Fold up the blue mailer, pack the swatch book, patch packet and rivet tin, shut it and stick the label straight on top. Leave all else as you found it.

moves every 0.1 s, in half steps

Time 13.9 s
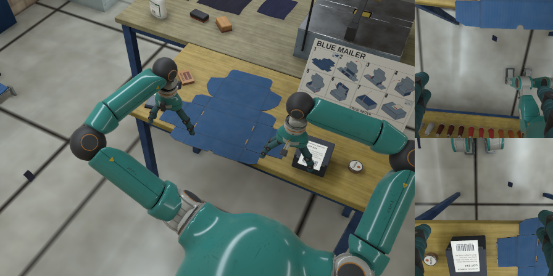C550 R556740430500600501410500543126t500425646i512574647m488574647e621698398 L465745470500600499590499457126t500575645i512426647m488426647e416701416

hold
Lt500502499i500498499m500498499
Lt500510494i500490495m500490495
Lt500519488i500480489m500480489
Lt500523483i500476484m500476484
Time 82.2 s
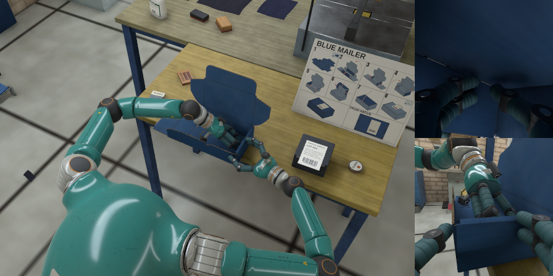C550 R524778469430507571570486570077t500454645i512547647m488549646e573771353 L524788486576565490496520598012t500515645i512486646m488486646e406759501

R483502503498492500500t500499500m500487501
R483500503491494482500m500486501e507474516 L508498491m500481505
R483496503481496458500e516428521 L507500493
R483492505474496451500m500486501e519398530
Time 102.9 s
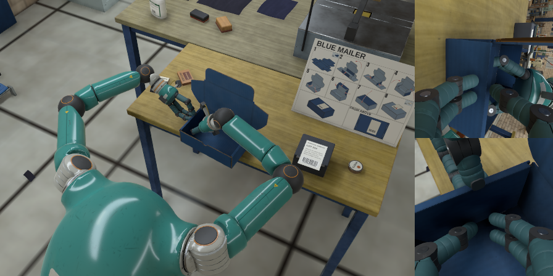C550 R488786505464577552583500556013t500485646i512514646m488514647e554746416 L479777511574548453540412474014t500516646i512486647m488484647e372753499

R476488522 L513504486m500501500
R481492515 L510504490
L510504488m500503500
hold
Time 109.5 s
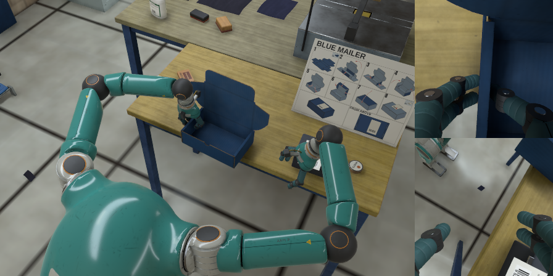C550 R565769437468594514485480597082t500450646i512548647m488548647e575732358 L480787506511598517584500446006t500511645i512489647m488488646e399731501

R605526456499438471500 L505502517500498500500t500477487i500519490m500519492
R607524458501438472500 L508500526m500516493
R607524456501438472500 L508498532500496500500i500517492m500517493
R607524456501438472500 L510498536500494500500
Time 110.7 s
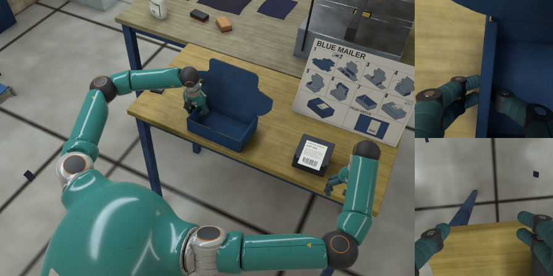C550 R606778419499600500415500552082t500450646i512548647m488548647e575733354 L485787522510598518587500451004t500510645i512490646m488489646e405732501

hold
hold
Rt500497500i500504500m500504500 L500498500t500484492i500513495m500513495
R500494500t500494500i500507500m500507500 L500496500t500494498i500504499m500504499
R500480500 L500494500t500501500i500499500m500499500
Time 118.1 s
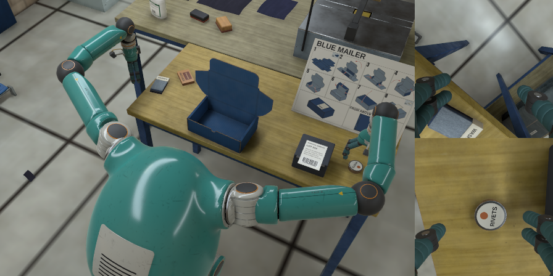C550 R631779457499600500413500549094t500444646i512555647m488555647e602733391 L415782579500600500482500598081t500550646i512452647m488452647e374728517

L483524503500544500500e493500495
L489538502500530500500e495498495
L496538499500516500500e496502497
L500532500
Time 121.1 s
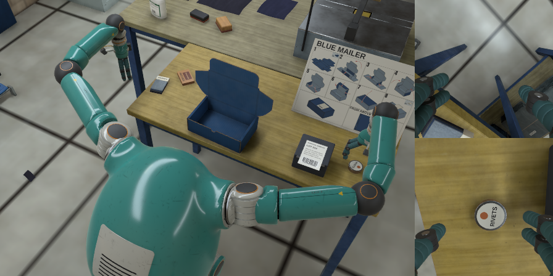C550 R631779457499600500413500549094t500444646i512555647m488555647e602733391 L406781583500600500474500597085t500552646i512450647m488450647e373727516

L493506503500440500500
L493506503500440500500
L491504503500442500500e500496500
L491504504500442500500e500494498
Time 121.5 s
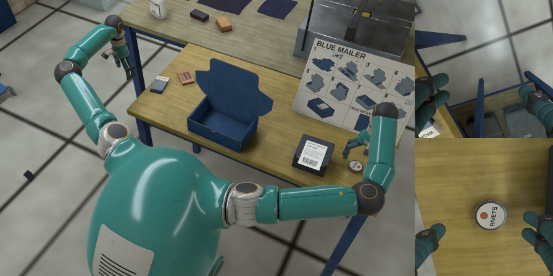C550 R631779457500600500413500549094t500444646i512555647m488555647e602733391 L404782584500600500435500576085t500552646i512450647m488450647e373727516

L491506504500440500500
L493512503500442500500
L496524501500454500500
L496534501500468500500
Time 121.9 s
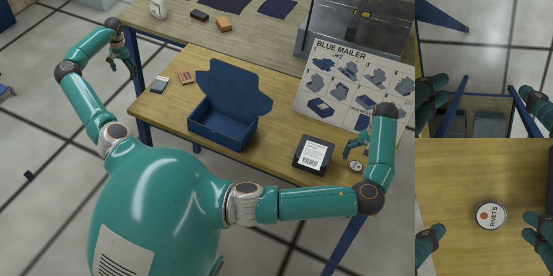C550 R631779457499600500413500549094t500444646i512555647m488555647e602733391 L403786584500600500411500546085t500552646i512450647m488450647e373727516

L498536502500484500500
L500534500500494500500
L500520500
hold
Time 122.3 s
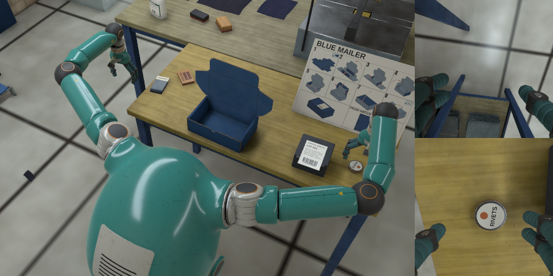C550 R631779457499600500413500549094t500444646i512555647m488555647e602733391 L403791584500600500409500541085t500552646i512450647m488450647e372729516

hold
L500476500
L498452500500504500500
L488446508500520500500
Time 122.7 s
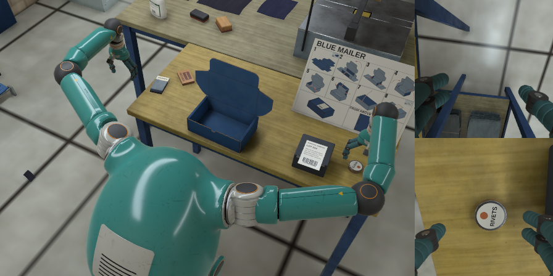C550 R631779457499600500413500549094t500444646i512555647m488555647e602733391 L402785585500600500410500544085t500552646i512450647m488450647e372728516

L478454518500538500500
L473474526500550500500
L471492527500556500500
L469498527500558500500
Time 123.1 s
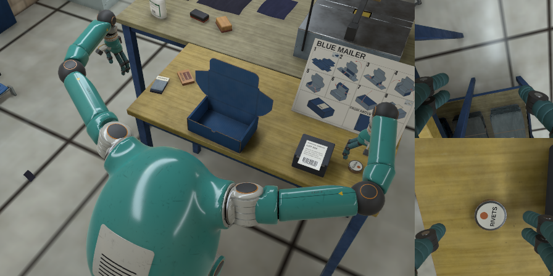C550 R631779457499600500413500549094t500444646i512555647m488555647e602733391 L396780590500600500433500574085t500552646i512450647m488450647e376728518

L469500527500556500500
L469500527500556500500
L469500527502558500500
L469498527502558500500
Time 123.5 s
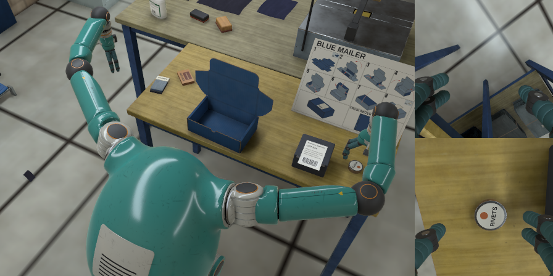C550 R631779457499600500413500549094t500444646i512555647m488555647e602733391 L390779596501600500465500594085t500552646i512450647m488450647e381730522

L471498525500556502500
L476500522500548502500
L481502517500536500500
L488500510502520500500
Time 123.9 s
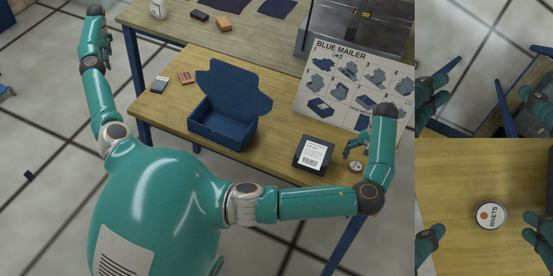C550 R631779457500600500413500549094t500444646i512555647m488555647e602733391 L384779601501600500502500600085t500552646i512450647m488450647e391731527

hold
hold
L500500500
hold
L500500500500498500500
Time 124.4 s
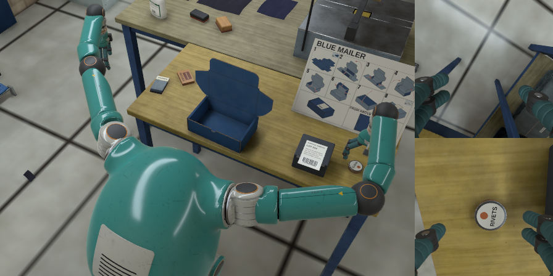C550 R631779457499600500413500549094t500444646i512555647m488555647e602733391 L384779601500600501502499600085t500552646i512450647m488450647e391731527

L498502500500486500500
L496502499500470500500
L494504497500456500500
L492504497500446500500
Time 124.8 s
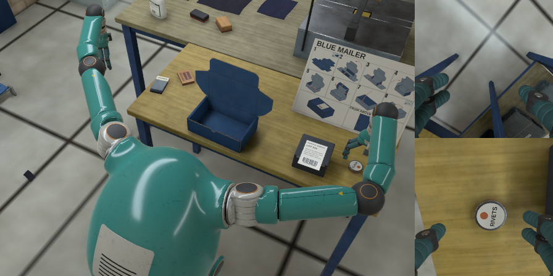C550 R631779457499600500413500549094t500444646i512555647m488555647e602733391 L383779601500600501487499599085t500552646i512450647m488450647e390731527

L492504497500442500500
L492504497500440500500
L491504496498442500500
L491504496498442500500
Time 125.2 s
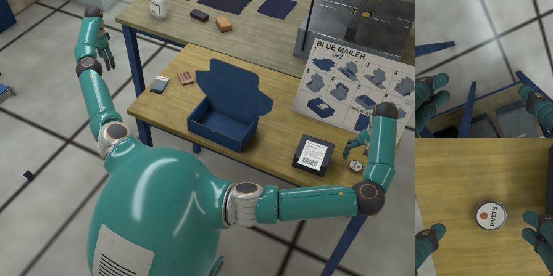C550 R631779457499600500413500549094t500444646i512555647m488555647e602733391 L381780600500600500441500581085t500552646i512450647m488450647e389732526

L492506497500442500500
L491506496500442500500
L492504497500440500500
L492504497500440500500
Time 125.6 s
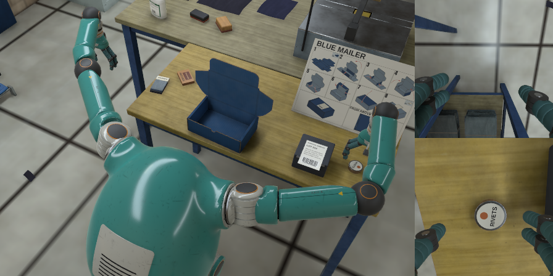C550 R631779457499600500413500549094t500444646i512555647m488555647e602733391 L380782599500600500415500553085t500552646i512450647m488450647e387732525

L491506496500442500500e489494492
L490512498500444500500
L494524499500454500500
L496536499500470500500
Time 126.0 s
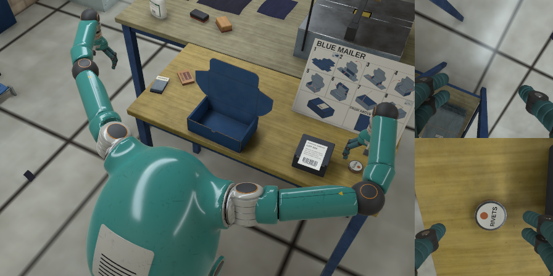C550 R631779457499600500413500549094t500444646i512555647m488555647e602733391 L378785598500600500400500509085t500552646i512450647m488450647e385732524

L498536500500486500500
L498530500500496500500
L500518500
hold
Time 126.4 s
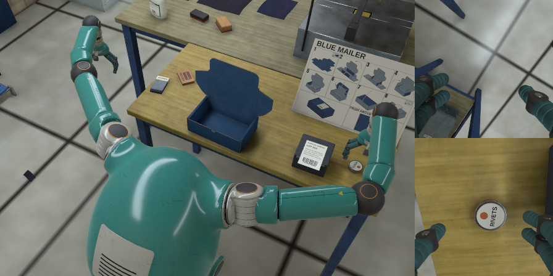C550 R631779457499600500413500549094t500444646i512555647m488555647e602733391 L377791598500600500400500503085t500552646i512450647m488450647e383735524

hold
hold
Re500512502 L524490492500504500500t500501500i500499500m500498500e482498489
L552482481500506500500
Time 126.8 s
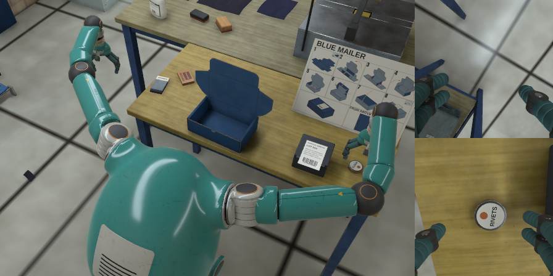C550 R631779458499600500413500549094t500444646i512555647m488555647e602734391 L381790597500600500400500505086t500552646i512449647m488449647e382735523

L574474473500510500500m500499500
L587468467500512500500
L594472464500512500500
L596472464500514500500
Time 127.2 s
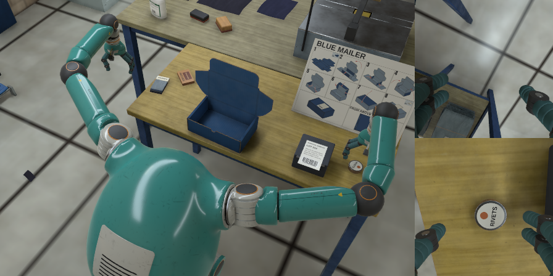C550 R631779457500600500413500549094t500444646i512555647m488555647e602735391 L398785591500600500401499512087t500553646i512449647m488449647e376731519

L598476465500514500500
L596482464498512500500
L598486465498514498500
L598492463500514498500
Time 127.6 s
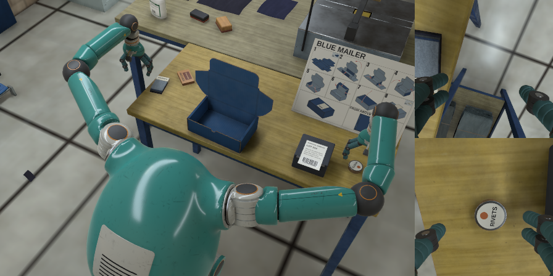C550 R631779457500600500413500549094t500444646i512555647m488555647e602735391 L422780581500600500403500524087t500553646i512449647m488449647e378729520

L598494463500514500500e526494513
L596496464498512500500
L583496470498510500500
L563498475500510498500
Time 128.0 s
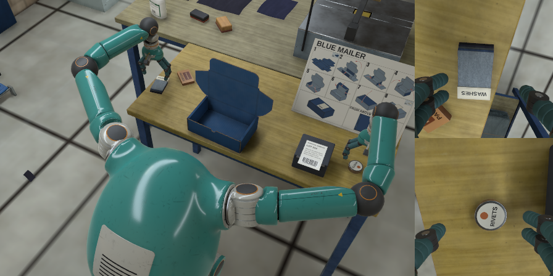C550 R631779457499600500413500549094t500444646i512555647m488555647e602735391 L439779575499600500405499531087t500553646i512449647m488449647e385729524

L535498486
hold
hold
hold
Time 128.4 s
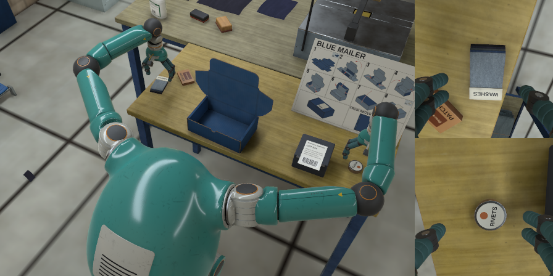C550 R631779457499600500413500549094t500444646i512555647m488555647e602735391 L444779573500600501406500533087t500553646i512449647m488449647e387729525

hold
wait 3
L498514500t500498500i500501500m500501500
L496528499t500492500i500506500m500506500
L496540499t500496500i500503500m500503500
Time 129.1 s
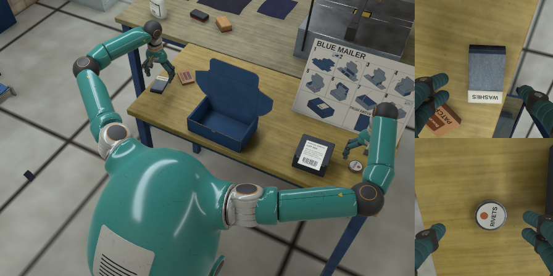C550 R631779457499600500413500549094t500444646i512555647m488555647e602735391 L443782573500600500406500533083t500550646i512450647m488450647e386730524

L496546497t500494500i500505500m500505500
L496542497t500486499i500511500m500511500
L496532499t500501500i500502500m500502500
L498516500t500504500i500498500m500498500
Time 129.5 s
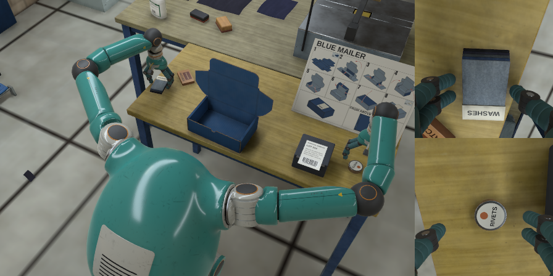C550 R631779457499600500413500549094t500444646i512555647m488555647e602735391 L443791572500600500406500533065t500540645i512459647m488458647e385732524

hold
hold
hold
L500500500t500496500i500504500m500504500
Lt500495500i500505500m500505500
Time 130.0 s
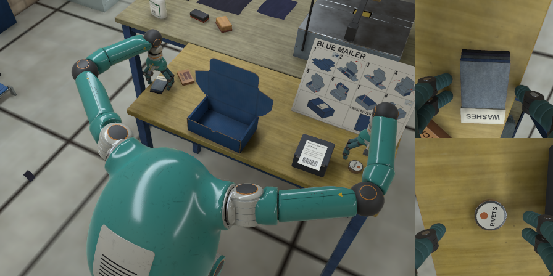C550 R631779457499600500413500549094t500444646i512555647m488555647e602735391 L442791572500600500406500533076t500547646i512454647m488454647e385733524

Li500505500m500505500
Lt500496500i500505500m500505500
Lt500496500i500505500m500505500
Lt500495500i500505500m500505500
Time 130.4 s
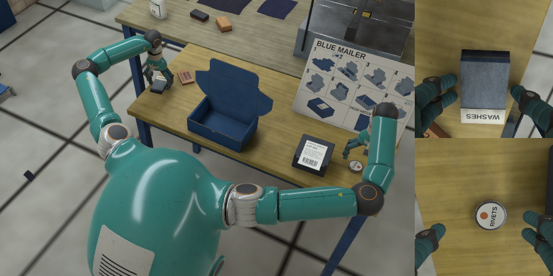C550 R631779457499600500413500549094t500444646i512555647m488555647e602735391 L442791572500600500406500533063t500541646i512461647m488460647e385733524

Lt500495500i500505500m500505500
Lt500495500i500505500m500505500
Lt500495500i500505500m500505500
Lt500499500i500501500m500501500
Lt500495499i500503499m500503499
Lt500490498i500507499m500506499
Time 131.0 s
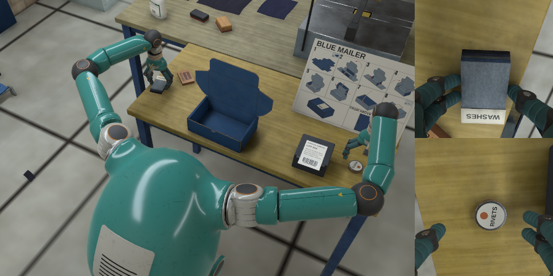C550 R631779457499600500413500549094t500444646i512555647m488555647e602735391 L442791572500600500406500533055t500537646i512465647m488465647e385733524

Lt500488497i500509498m500509498
hold
Lt500488498i500510499m500509499
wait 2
L500474500
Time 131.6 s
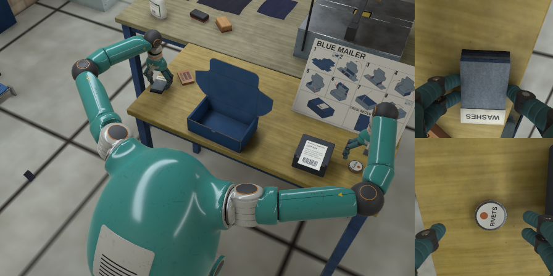C550 R631779457499600500413500549094t500444646i512555647m488555647e602735391 L442791572500600500406500533053t500536645i512465647m488465646e385733524

L503448494
L519436473500502502500
L537438450500506502500
L555454429500508500500e510478500
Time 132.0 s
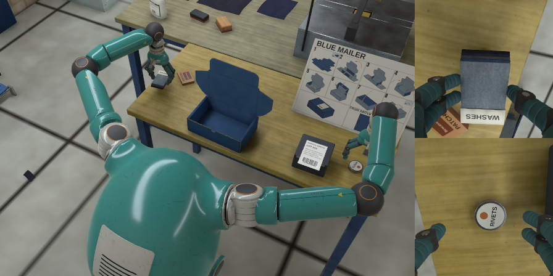C550 R631779457500600500413500549094t500444646i512555647m488555647e602735391 L447779567500600500406500535053t500536645i512465647m488465647e386729524

L566472416500510500500
L572480407500512500500
L570482407498510500500
L569480409498510500500
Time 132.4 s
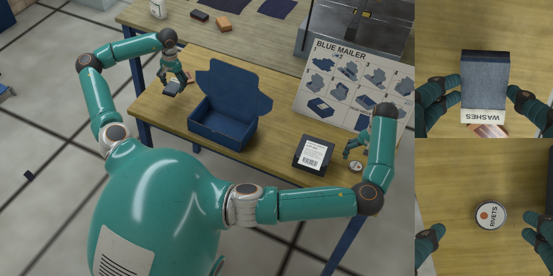C550 R631779457499600500413500549094t500444646i512555647m488555647e602735391 L461774547500600501409499543053t500536645i512465647m488465647e391726526

L571482409498510500500
L574482408498510500500e558484515
L573482410500512500500e567478512
L582484415500512498500
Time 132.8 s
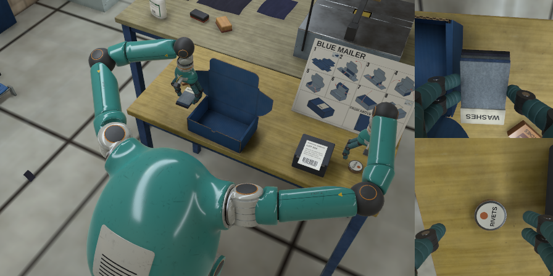C550 R631779457500600500413500549094t500444646i512555647m488555647e602735391 L477770527499600501413499550053t500535645i512465647m488465647e403723529

L591488425498510498500
L596492438498510500500
L603494447498512500500
L588496461498510500500
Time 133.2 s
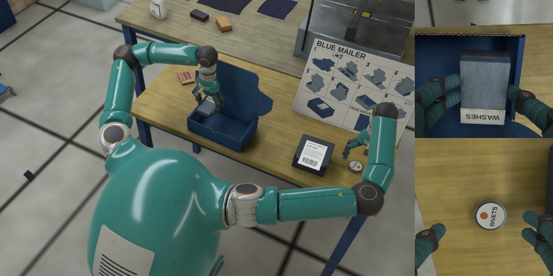C550 R631779457500600500413500549094t500444646i512555647m488555647e602735391 L498768512500600500418499557053t500535645i512465647m488465647e426721530

L568498472500506500500
L537500484
L513500494500502498500
hold
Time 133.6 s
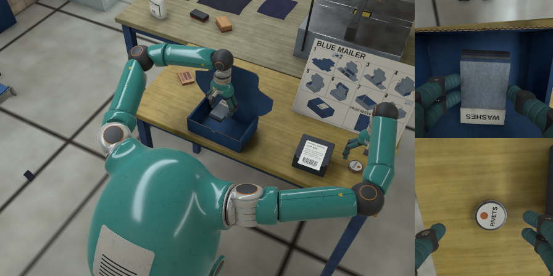C550 R631779457500600500413500549094t500444646i512555647m488555647e602735391 L507767508499600500420499559053t500535645i512465647m488465647e437721528

hold
L498522502
L500546502
L500568502
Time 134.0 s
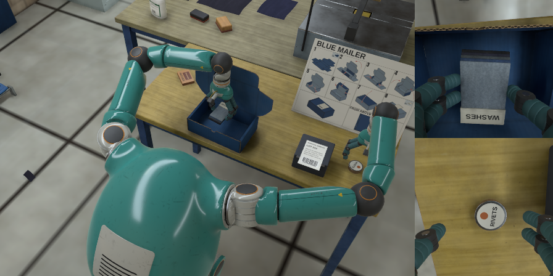C550 R631779457499600500413500549094t500444646i512555647m488555647e602735391 L507772509500600500420500560053t500535645i512465647m488465647e436723529

L500578500
L500574500
L500562500e501524504
L500540500
